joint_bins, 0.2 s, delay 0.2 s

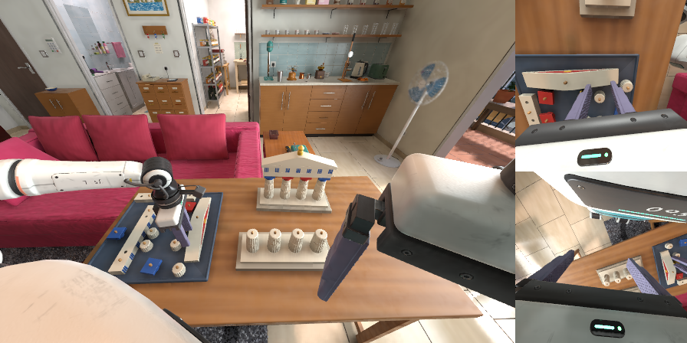R joints 115 23 -71 121 -54 101 -74, 248 -61 374, 0 0 -100, 1 100 0, 128. L joints 43 90 -62 125 -101 74 -15, 312 396 86, 1 -1 -100, -78 -62 0, 46. Torso joints 391. Base. Camera 146 42 593, 69 38 -61, 48 -88 0

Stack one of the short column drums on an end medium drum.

128 128 128 128 128 128 128 255 124 133 122 123 129 117 119 92 128 128 128 128
